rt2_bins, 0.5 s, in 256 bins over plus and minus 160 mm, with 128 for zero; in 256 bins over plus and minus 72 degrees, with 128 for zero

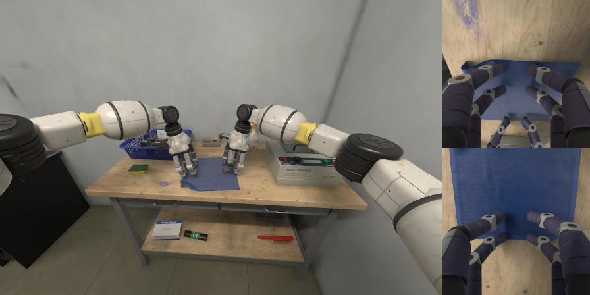R 895 -69 34, -2 24 -97, 100 5 0, 50, tips 29 -38 234, 29 38 235, -29 38 234, -29 -38 235. L 879 167 33, 2 -23 -97, 100 6 0, 50, tips 29 38 234, 29 -37 234, -29 -38 234, -29 37 234. Camera 161 -2 559, 88 -2 -47, -2 -100 0

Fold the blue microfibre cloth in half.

0 128 129 126 128 128 128 199 128 132 127 128 124 128 128 124 128 128 132 128 128 128 126 128 128 128 199 128 123 128 128 132 128 128 132 128 128 124 128
